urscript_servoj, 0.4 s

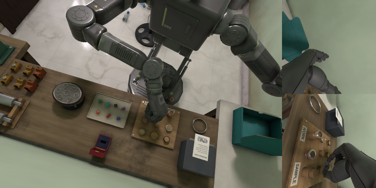R joints 101 15 -94 107 -133 61 -156, 503 92 51, 48 -14 -86, 32 95 3, 12, tips 15 28 125, 15 66 126, 6 44 69, -10 41 61, -21 40 55. L joints 18 65 62 143 73 -90 141, 359 384 378, 85 -51 10, -51 -77 38, 96, tips 15 12 123, 21 -106 124, 4 -106 125, -13 -107 122, -28 -104 102. Torso joints 188. Camera 686 82 685, -38 -11 -92, -48 87 9
servoj([1.7544, 0.2587, -1.6462, 1.8624, -2.3140, 1.0607, -2.7245]) # right
rq_move(224) # right
set_thumb([0.015, 0.028, 0.125]) # right
set_index([0.015, 0.066, 0.126]) # right
set_middle([0.006, 0.044, 0.069]) # right
set_ring([-0.010, 0.041, 0.061]) # right
set_little([-0.021, 0.040, 0.055]) # right
servoj([0.3108, 1.1274, 1.0787, 2.4892, 1.2729, -1.5726, 2.4628]) # left
rq_move(0) # left
set_thumb([0.015, 0.012, 0.123]) # left
set_index([0.021, -0.106, 0.124]) # left
set_middle([0.004, -0.106, 0.125]) # left
set_ring([-0.013, -0.107, 0.122]) # left
set_little([-0.028, -0.104, 0.102]) # left
set_torso([0.188])

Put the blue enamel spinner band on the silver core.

servoj([1.7893, 0.0807, -1.6173, 1.8823, -2.3207, 1.2081, -2.5824]) # right
rq_move(255) # right
set_thumb([0.015, 0.032, 0.124]) # right
set_index([0.015, 0.062, 0.125]) # right
set_middle([0.006, 0.044, 0.068]) # right
servoj([0.3109, 1.1286, 1.0781, 2.4897, 1.2728, -1.5725, 2.4642]) # left
